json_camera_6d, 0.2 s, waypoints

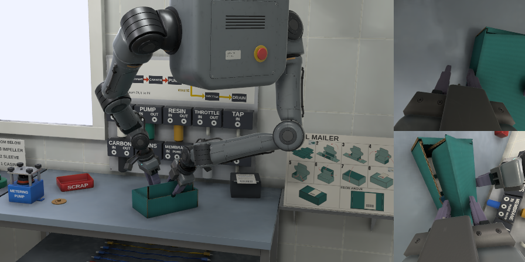R -86 206 1902, -36 58 73, -38 -80 46, 47. L -167 216 2016, 25 89 38, 52 20 -83, 40. Base. Camera 731, 1 -97 -23
{"right": {"position": [-0.086, 0.206, 1.902], "rotation": [-0.853, 0.115, -0.509, -0.381, -0.804, 0.457], "gripper": 0.047}, "left": {"position": [-0.167, 0.216, 2.016], "rotation": [0.815, -0.403, 0.416, 0.523, 0.202, -0.828], "gripper": 0.040}, "base": [0.000, 0.000, 0.000]}

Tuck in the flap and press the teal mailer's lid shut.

{"right": {"position": [-0.082, 0.202, 1.894], "rotation": [-0.854, 0.113, -0.508, -0.379, -0.804, 0.459], "gripper": 0.046}, "left": {"position": [-0.166, 0.217, 2.015], "rotation": [0.814, -0.404, 0.417, 0.524, 0.202, -0.828], "gripper": 0.040}, "base": [0.000, 0.000, 0.000]}
